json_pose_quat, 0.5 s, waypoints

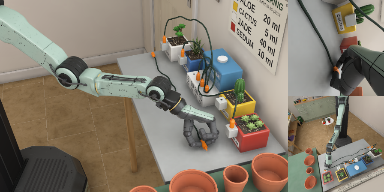R 881 -281 3, 21 -58 -79, 94 34 1, 2, tips 22 40 128, 24 71 130, 8 53 88, -13 49 78. Camera 792 -1160 907, -10 79 -61, 99 9 -5
{"arm": {"position": [0.881, -0.281, 0.003], "rotation": [0.268, 0.544, 0.773, -0.185], "gripper": 0.002, "thumb": [0.022, 0.040, 0.128], "index": [0.024, 0.071, 0.130], "middle": [0.008, 0.053, 0.088], "ring": [-0.013, 0.049, 0.078]}}

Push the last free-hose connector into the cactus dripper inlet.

{"arm": {"position": [0.879, -0.282, 0.009], "rotation": [0.265, 0.543, 0.774, -0.187], "gripper": 0.000, "thumb": [0.023, 0.053, 0.123], "index": [0.026, 0.059, 0.124], "middle": [0.008, 0.053, 0.080], "ring": [-0.013, 0.050, 0.071]}}
